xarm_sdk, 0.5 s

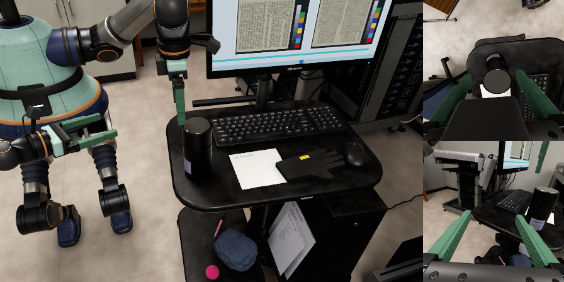R 367 194 895, -40 90 -14, 91 41 0, 80. L 456 377 971, 0 1 -100, -99 11 0, 80. Camera 1083 261 1409, -73 23 -65, 29 96 1
right.set_servo_cartesian([366.5, 194.4, 894.7, -178.7, -82.1, 112.8])
right.set_gripper_position(850)
left.set_servo_cartesian([456.2, 377.1, 970.9, 179.8, 0.5, -96.3])
left.set_gripper_position(850)

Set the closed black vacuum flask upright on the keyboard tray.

finish()
